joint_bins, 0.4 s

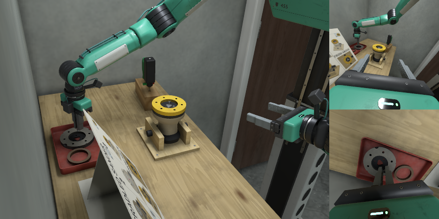R joints 30 35 -31 53 45 -72 -15, 602 -497 75, 1 -2 -100, -25 97 -2, 8. L joints -18 25 -22 119 93 -61 97, 301 27 292, -1 -99 -17, -100 1 0, 85. Torso joints 930. Base. Camera 954 381 710, -56 -65 -52, -77 63 4

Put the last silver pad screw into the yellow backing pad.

89 154 138 219 132 98 204 0 128 128 128 128 128 128 129 197 127 128 128 128
